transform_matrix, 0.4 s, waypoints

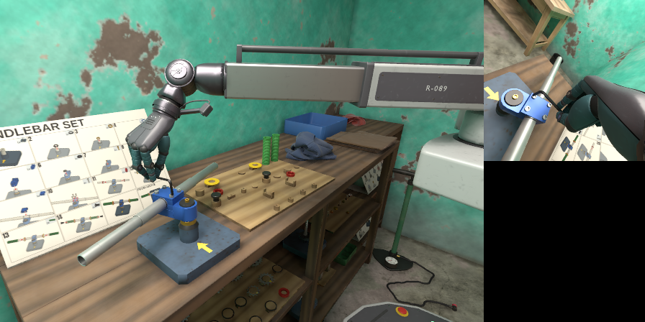R 431 732 172, 9 2 -100, -41 91 -2, 0, tips 15 39 122, 24 55 121, 5 54 122, -8 29 64, -17 31 57. Base. Camera -169 892 433, 78 -52 -36, -55 -83 2
matrix: -0.906 -0.412 0.095 0.431 -0.412 0.911 0.019 0.732 -0.094 -0.021 -0.995 0.172; gripper: 0.000; thumb: 0.015 0.039 0.122; index: 0.024 0.055 0.121; middle: 0.005 0.054 0.122; ring: -0.008 0.029 0.064; little: -0.017 0.031 0.057
base: 0.000 0.000 0.000

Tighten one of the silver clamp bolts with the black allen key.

matrix: -0.894 -0.436 0.104 0.432 -0.436 0.900 0.023 0.732 -0.103 -0.025 -0.994 0.173; thumb: 0.017 0.056 0.115; index: 0.023 0.050 0.120; middle: 0.005 0.046 0.118; little: -0.016 0.031 0.058
